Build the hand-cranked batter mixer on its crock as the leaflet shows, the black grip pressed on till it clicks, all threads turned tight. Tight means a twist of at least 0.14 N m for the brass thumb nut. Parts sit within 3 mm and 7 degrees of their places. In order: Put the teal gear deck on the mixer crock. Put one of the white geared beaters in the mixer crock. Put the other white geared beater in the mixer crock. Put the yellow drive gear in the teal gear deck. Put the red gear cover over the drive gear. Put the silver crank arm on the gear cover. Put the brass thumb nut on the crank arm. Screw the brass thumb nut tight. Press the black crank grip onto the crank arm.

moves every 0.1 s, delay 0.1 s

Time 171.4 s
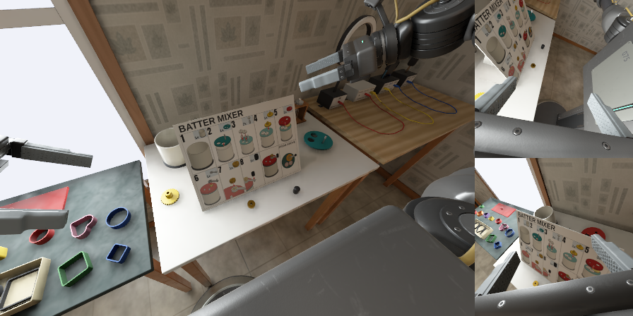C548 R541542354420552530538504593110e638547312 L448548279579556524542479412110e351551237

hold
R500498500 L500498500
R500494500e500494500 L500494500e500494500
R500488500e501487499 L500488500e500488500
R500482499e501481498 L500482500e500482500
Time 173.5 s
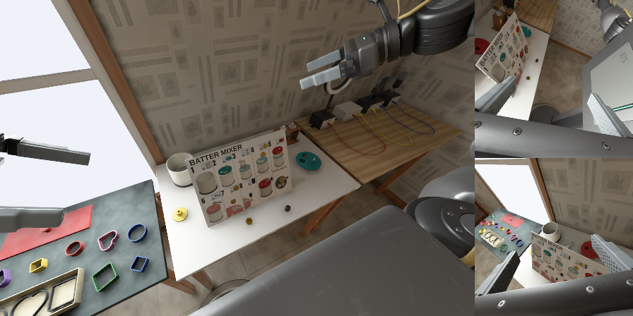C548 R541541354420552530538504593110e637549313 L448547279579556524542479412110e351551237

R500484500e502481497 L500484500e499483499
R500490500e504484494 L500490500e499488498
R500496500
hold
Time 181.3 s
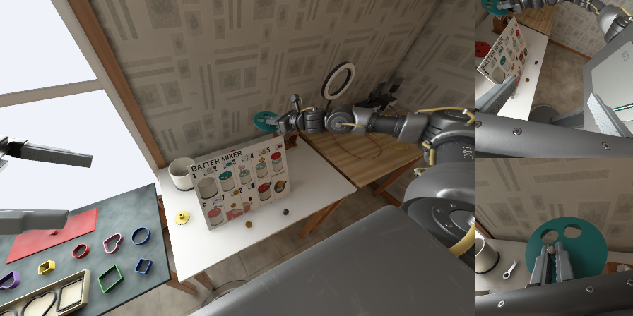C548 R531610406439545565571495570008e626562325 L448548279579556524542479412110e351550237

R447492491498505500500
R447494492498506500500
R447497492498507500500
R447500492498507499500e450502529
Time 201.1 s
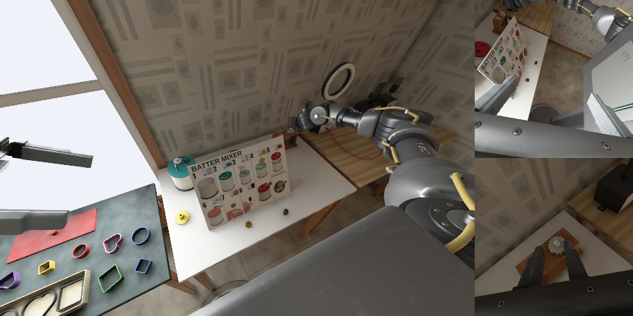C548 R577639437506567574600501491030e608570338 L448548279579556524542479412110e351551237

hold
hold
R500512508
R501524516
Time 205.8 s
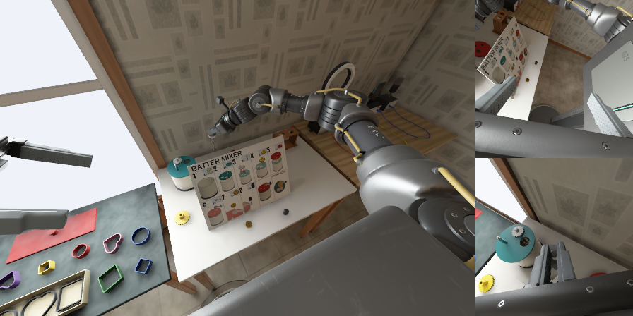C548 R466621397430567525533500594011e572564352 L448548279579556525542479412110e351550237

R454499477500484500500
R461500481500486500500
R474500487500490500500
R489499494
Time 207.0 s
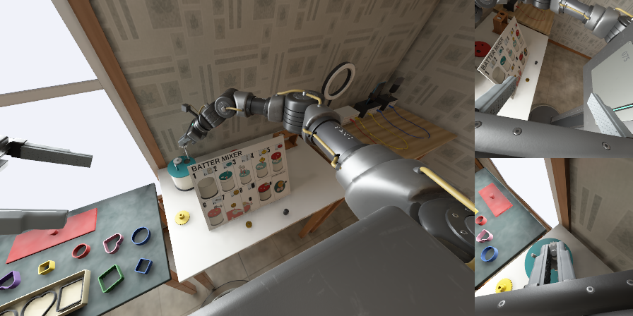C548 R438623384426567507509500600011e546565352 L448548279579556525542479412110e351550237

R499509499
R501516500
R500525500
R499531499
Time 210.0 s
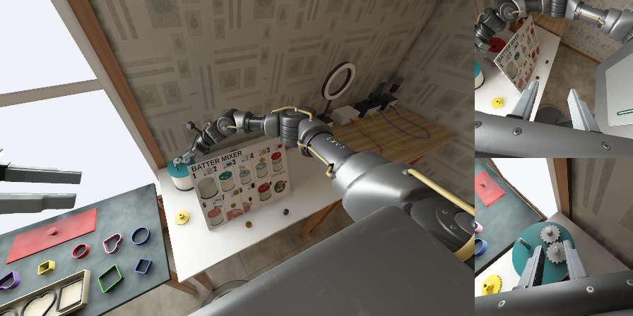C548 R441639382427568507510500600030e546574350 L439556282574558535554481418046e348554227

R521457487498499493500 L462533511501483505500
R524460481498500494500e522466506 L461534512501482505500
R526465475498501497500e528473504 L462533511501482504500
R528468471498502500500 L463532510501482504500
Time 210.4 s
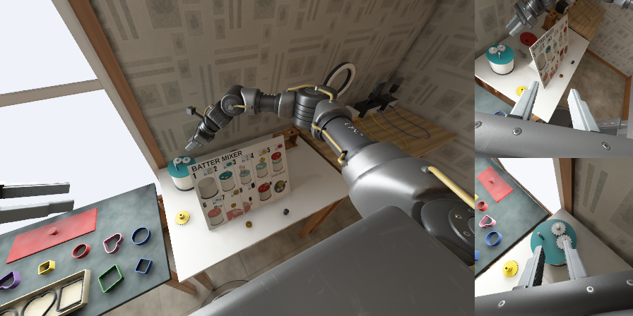C548 R450622377433574505509502600030e555560353 L424569287559561553573486434046e346559212

R528472467498504502500 L462532510501482505500
R528474465499505505500 L461533511501482505500
R527477465500504506500 L461533511500482504500
R527478467502503507500 L461533511500482504500
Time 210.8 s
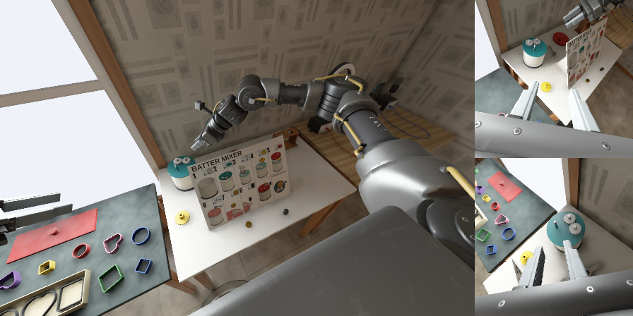C548 R461610364432573507514503599030e570555353 L407583291540563566589491454046e346563200

R525481471503503507500 L461532510501483504500
R522484476503502506500 L463531509501483504500
R515490483503500504500 L466528508501484504500
R507495492 L471523507501487503500
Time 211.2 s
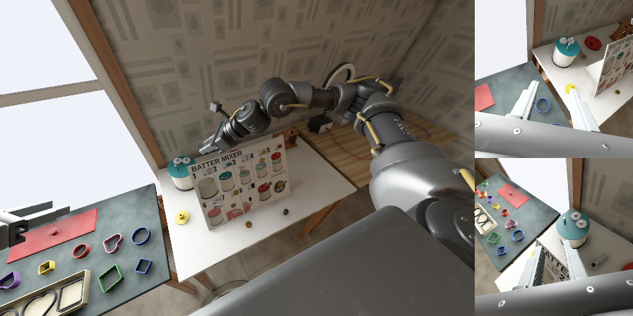C548 R472601352425565513518501598030e585555350 L391597295520565574597497477046e347566192

L480516505501491502500
R499500501 L490508503
hold
hold
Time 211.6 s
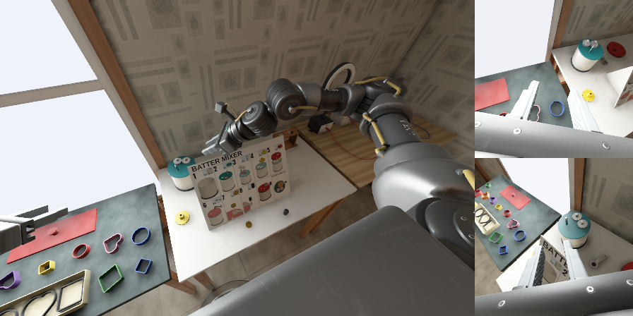C548 R474600350424564514518500598030e588555349 L383604296508564576600500490046e348569190

hold
hold
hold
L500500501
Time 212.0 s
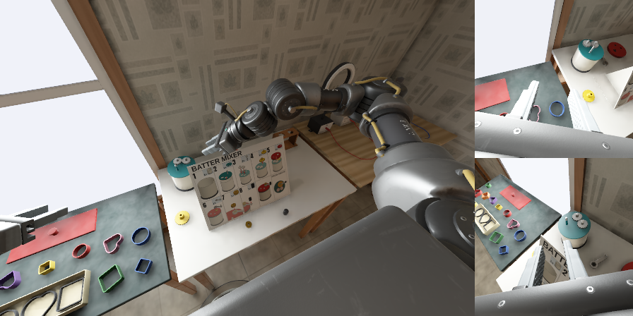C548 R474600350424564514518500598030e588555349 L382604297507564576600500490046e348569190

hold
hold
hold
B498500497
B493500488
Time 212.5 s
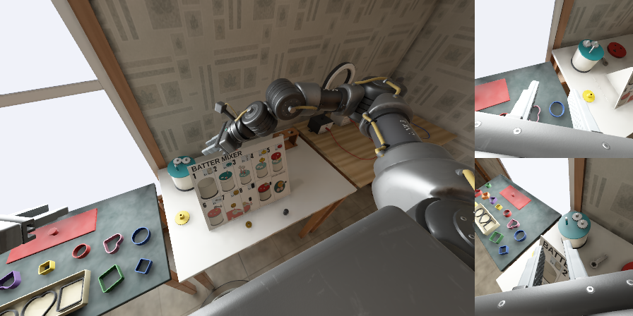C548 R474600350424564514518500598030e588555349 L382604297507564576600500490046e348569191

B486500475
R503499499 L503498499 B479501461
B473501449
R504499499500501500500 B467502440
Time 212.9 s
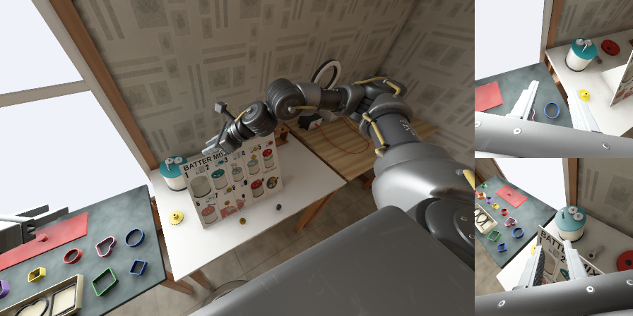C548 R474600350425564514518500598030e589555349 L383604297508564576600500490046e349569190

L502499499 B464502434
L500500500 B461503429
R500499498 B459503427
B458503426
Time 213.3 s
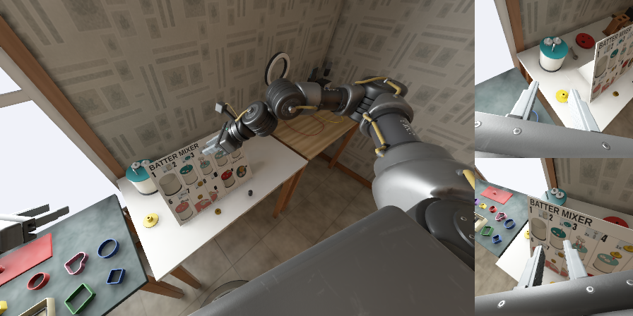C548 R474600350425564514518500598030e588555349 L383604297507564576600500490046e348569191

B460503428
B463502434
B467502442
B472502450
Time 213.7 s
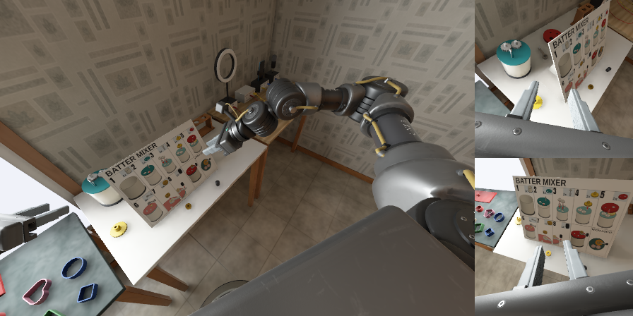C548 R474600350425564514518500598030e587555350 L383603297507564576600500490046e347569192

R497501501 B478501459
L499501500 B485501474
R498501501 B492501486
R497501501 L498501500 B500501491
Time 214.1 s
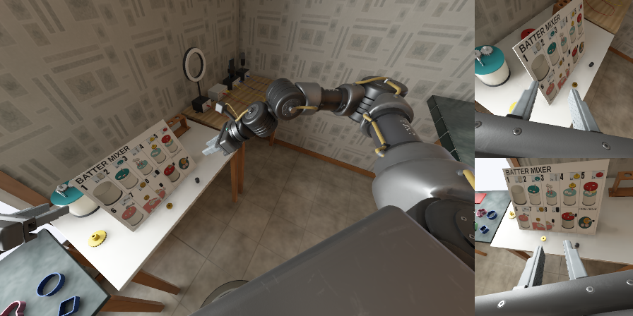C548 R474600350425564514518500598030e587555350 L383603297507564576600500490046e348569192

B509500486
B520500471
B530499455
R502502505 L501501506 B538498443
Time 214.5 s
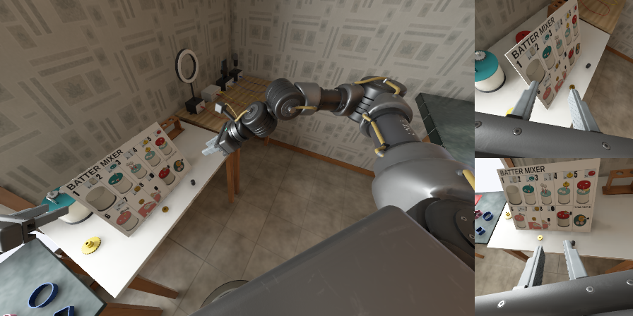C548 R474600351425564515518499598030e588555351 L383604297508564577600500490046e349569192

B544498434
B548497430
R501500500 L501500500 B550497426
B550496426
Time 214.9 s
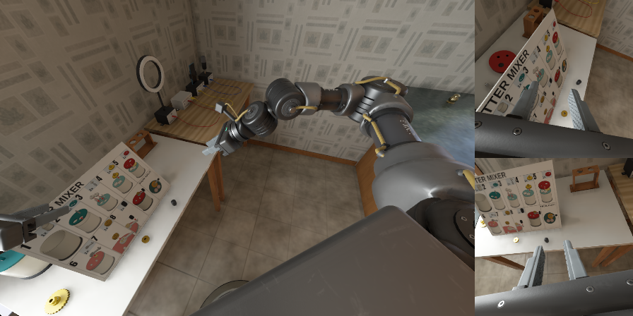C548 R474600350425564514518500598030e588555349 L383604297508564576600500490046e348569191

B549497429
B545497435
B538498446
B529498457
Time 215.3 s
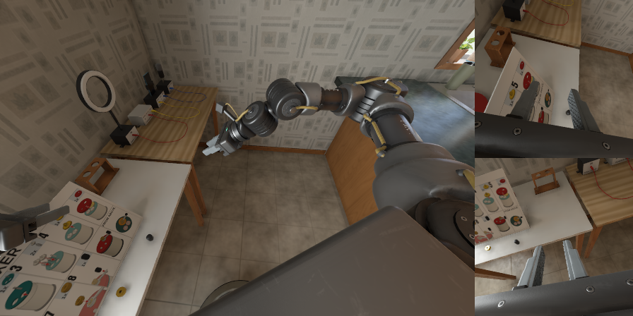C548 R474600350425564514518500598030e588555349 L383604297508564576600500490046e348569191

R500497496 B519499472
R500497495 L500498494 B509499487
R499498495 B504499501
B503499511
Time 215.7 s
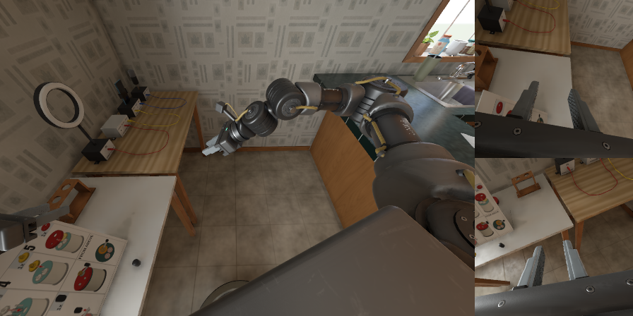C548 R474600350425564514518500598030e588555348 L383604297507565576600500490046e348569190

L499500499 B506499520
R499501502 B510499528
R498501502500499500500 L499501501 B513500537
B516500545
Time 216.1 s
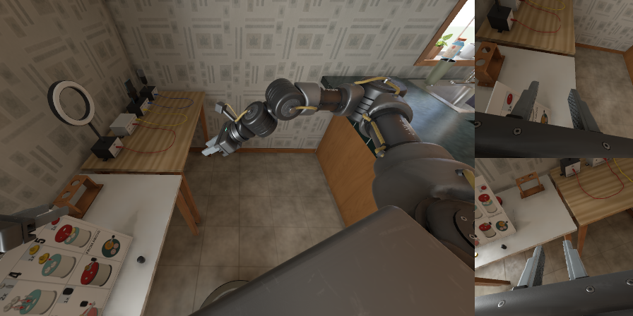C548 R474600350425564514518500598030e587555350 L383604297507564576600500490046e348569191

B518500552
L498500498 B521500558
R499500500 B523501566
R499500501 L499500500500499500500 B525501572
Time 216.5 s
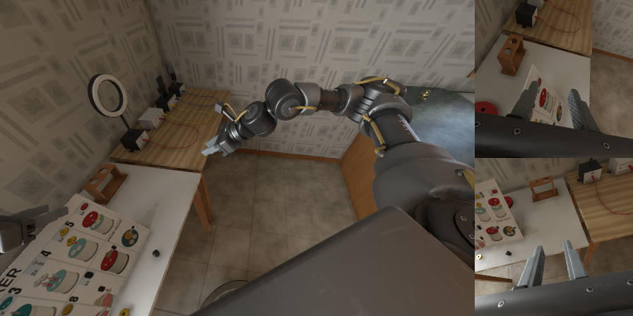C548 R473600350424564514518500598030e587555350 L382604297507564576600500490046e348569190

B527501576
B528502580
R499500499 B529502585
B529502586
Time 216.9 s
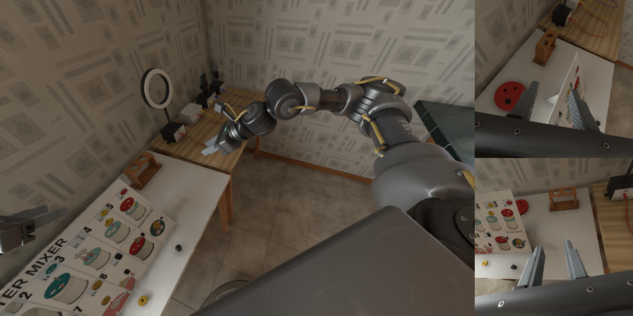C548 R473600350424564514518500598030e587555349 L382604296507564576600500491046e348569190

L499500499 B530502585
B530502585
B530503584
B529503582
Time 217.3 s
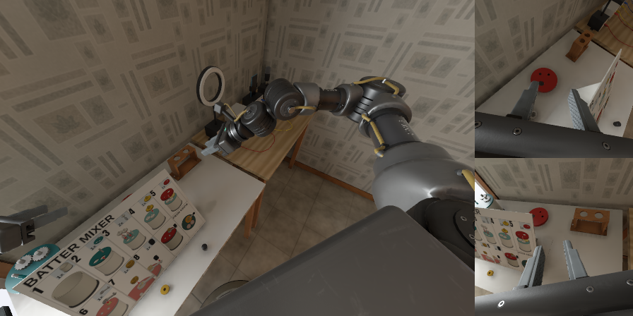C548 R473600350424564514518500598030e587555350 L382604296507564576600500491046e348569190

B527502577
B526502573
B524502568
B523502563
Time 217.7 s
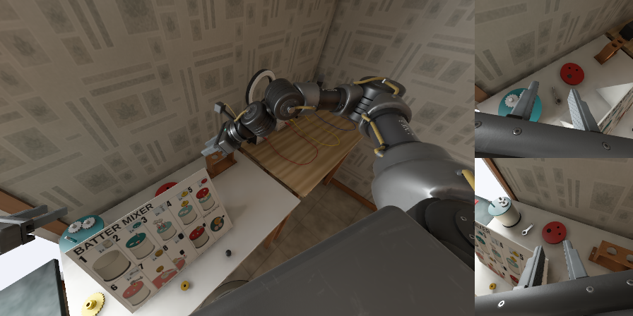C548 R473600350425564513518500598030e587555349 L382604296507564576600500491046e349568190

B520502555
R501499500 L501500500 B518502548
L501499500 B515501539
B512501531
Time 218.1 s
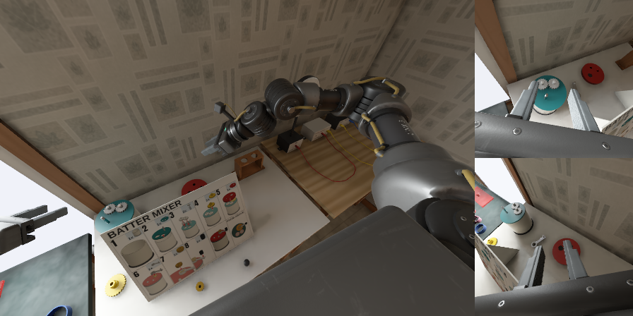C548 R473600350425564513518500598030e587555349 L382604296507564576600500491046e349569190

R502500500 L502499500 B509501524
R502500500 B506501516
R502500500 L501500501500501500500 B502501506
hold
